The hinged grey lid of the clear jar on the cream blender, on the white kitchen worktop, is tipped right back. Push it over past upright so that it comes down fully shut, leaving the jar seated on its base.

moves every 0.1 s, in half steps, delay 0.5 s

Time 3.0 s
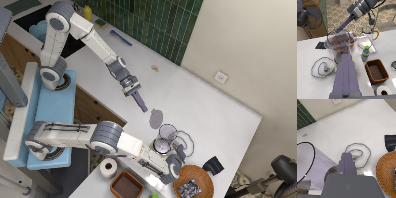C554 R571740351541559570559541430000e487661322 L525713381558555440429500430000e434627427

L535472479
L540468475
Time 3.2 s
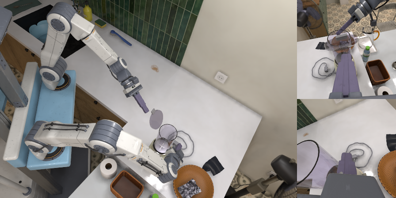C554 R569740352541559570560541431000e486660323 L526713380558555441429500430000e435628427

L549470467
L558476461
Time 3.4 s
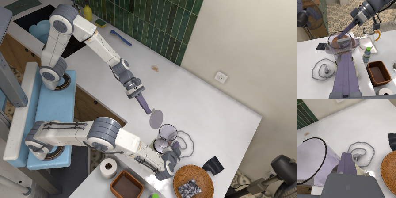C554 R566740354541559570560541431000e485657324 L529713378558555441429500430000e437629426

L567486456
L570498453
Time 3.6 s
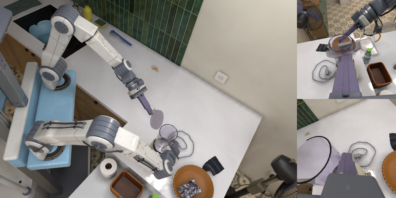C554 R565740355541559570560541431000e484656324 L532711376558555441429500430000e439629425

L572512452
L569526455
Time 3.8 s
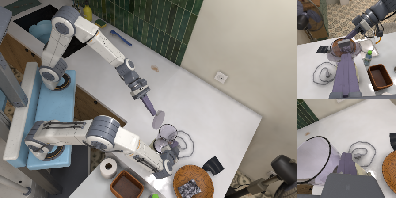C554 R565740355541559570560541431000e484656324 L535709374558555441428500430000e440630425

L560534461
L548538469
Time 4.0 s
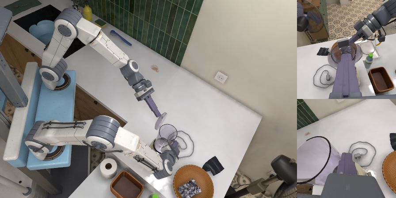C554 R565740355541559570560541431000e484656324 L540707371558556441428500430000e442631424

L531528480
L515514490499500498500
